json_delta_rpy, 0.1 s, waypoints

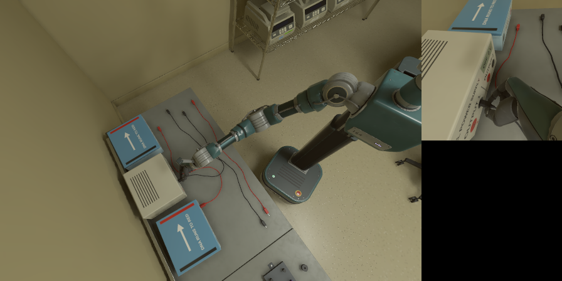R 617 -523 46, 69 17 -70, -27 -84 -47, 3, tips 16 34 124, 17 60 125, 7 45 62, -10 43 56, -22 41 51. Base. Camera 668 -237 1077, -27 -27 -92, -62 79 -5

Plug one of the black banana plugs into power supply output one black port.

{"arm": {"position": {"x": 0.4, "y": 1.8, "z": 0.5}, "rotation": {"roll": 0.4, "pitch": -0.1, "yaw": 0.4}, "grip": 0.08, "thumb": {"thumb_x": 0.0, "thumb_y": -4.8, "thumb_z": 0.0}, "index": {"index_x": 0.2, "index_y": 4.4, "index_z": 0.1}, "middle": {"middle_x": 0.0, "middle_y": -0.5, "middle_z": 1.0}, "ring": {"ring_x": -0.1, "ring_y": 0.2, "ring_z": -0.2}, "little": {"little_x": 0.6, "little_y": 0.2, "little_z": 0.6}}}
